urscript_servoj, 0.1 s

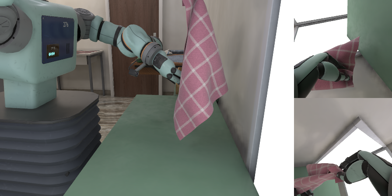R joints 139 51 -99 93 143 -126 157, 505 -128 372, 0 0 -100, 63 -77 0, 0, tips 12 35 103, 18 47 105, 3 47 105. L joints 77 24 -66 112 42 -96 36, 507 -73 156, 78 25 -57, -30 95 0, 0, tips 11 -34 106, 18 -43 106, 2 -40 106. Torso joints 223. Base. Camera 489 -668 297, -15 95 -29, 99 15 -1
servoj([2.4257, 0.8877, -1.7347, 1.6312, 2.4960, -2.2072, 2.7339]) # right
rq_move(255) # right
set_thumb([0.012, 0.035, 0.103]) # right
set_index([0.018, 0.047, 0.105]) # right
set_middle([0.003, 0.047, 0.105]) # right
servoj([1.3363, 0.4193, -1.1596, 1.9554, 0.7364, -1.6825, 0.6279]) # left
rq_move(255) # left
set_thumb([0.011, -0.034, 0.106]) # left
set_index([0.018, -0.043, 0.106]) # left
set_middle([0.002, -0.040, 0.106]) # left
set_torso([0.223])
set_base([0.000, 0.000, 0.0000])

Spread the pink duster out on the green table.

set_thumb([0.014, 0.046, 0.099]) # right
set_index([0.017, 0.037, 0.101]) # right
set_middle([0.004, 0.044, 0.103]) # right
set_thumb([0.015, -0.058, 0.096]) # left
set_index([0.016, -0.027, 0.099]) # left
set_middle([0.004, -0.033, 0.101]) # left
